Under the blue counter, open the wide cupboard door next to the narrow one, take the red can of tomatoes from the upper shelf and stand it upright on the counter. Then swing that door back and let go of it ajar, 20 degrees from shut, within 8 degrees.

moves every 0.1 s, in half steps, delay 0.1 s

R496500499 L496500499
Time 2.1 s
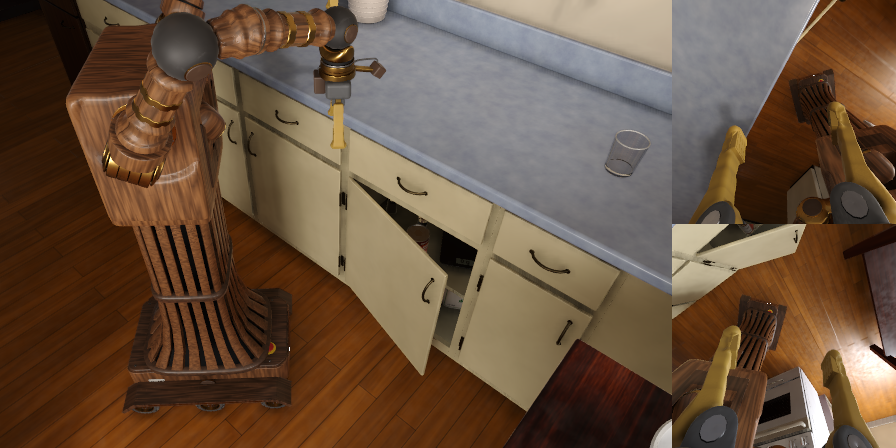C545 R504661482500600500505500400100e443590433 L502646579500600500505500400100e430593613

R496502499 L496502499
R496512499e530528514 L496512499e535524485
R496526499e530544514 L496526499e535538485
R496542499e530560514 L496542501e535554485
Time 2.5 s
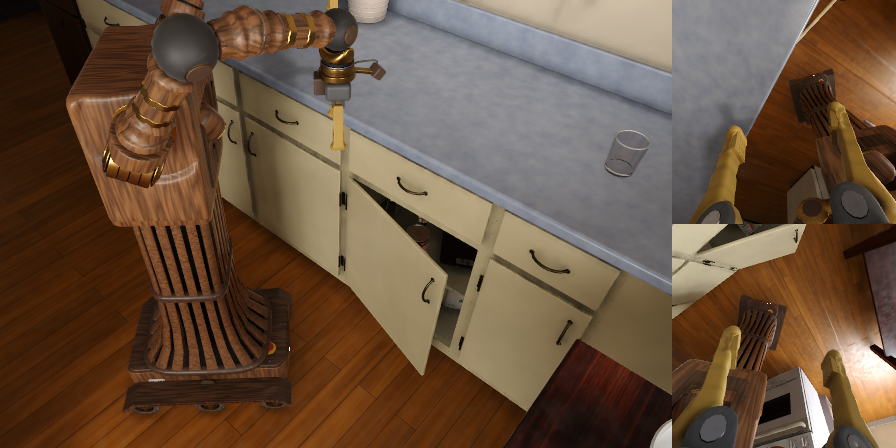C545 R504662482500600500505500400100e443590433 L502647579500600500505500400100e430594613

R496554499e532568515 L496554501e534562487
R496564499e532570515 L496564501e534566489
R496560499e532570515 L496562499e534566489
R496556499e530568514 L496556499e534564487
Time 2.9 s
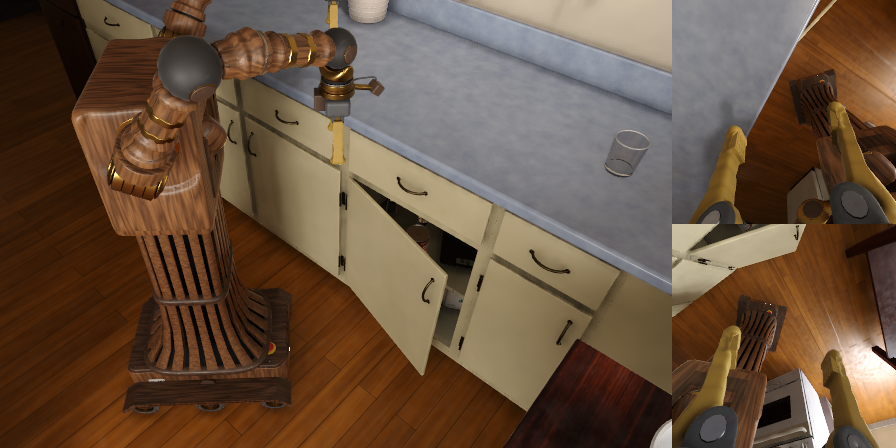C545 R504672482500600500505500400100e444598433 L502657579500600500505500400100e430602613

R498550500e531568512 L496550499e533562484
R496550499e531568512 L496550499e533562484
R496550499e531568512 L496552499e532562486
R496550499e528566514 L496552499e532562486
